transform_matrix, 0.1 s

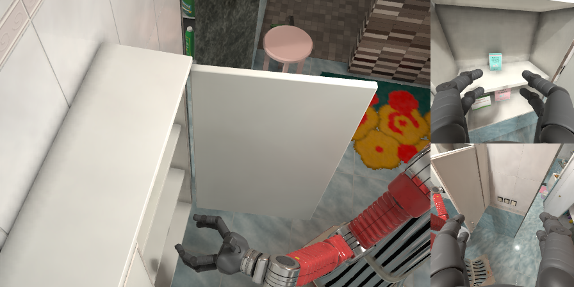R 347 -95 418, 42 77 -48, 90 -43 10, 126, tips 18 -74 147, 18 74 147, -18 74 147, -18 -74 147. L 255 715 83, 86 47 -22, 48 -88 0, 68, tips 18 42 147, 18 -42 147, -18 -42 147, -18 42 147. Camera -82 886 1093, 44 -31 -84, -55 -84 2
right matrix: 0.130 0.900 0.417 0.347 0.471 -0.426 0.772 -0.095 0.872 0.095 -0.479 0.418; gripper: 0.126; thumb: 0.018 -0.074 0.147; index: 0.018 0.074 0.147; middle: -0.018 0.074 0.147; ring: -0.018 -0.074 0.147
left matrix: 0.196 0.477 0.857 0.255 0.107 -0.879 0.465 0.715 0.975 0.000 -0.224 0.083; gripper: 0.068; thumb: 0.018 0.042 0.147; index: 0.018 -0.042 0.147; middle: -0.018 -0.042 0.147; ring: -0.018 0.042 0.147

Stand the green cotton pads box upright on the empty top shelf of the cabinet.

done
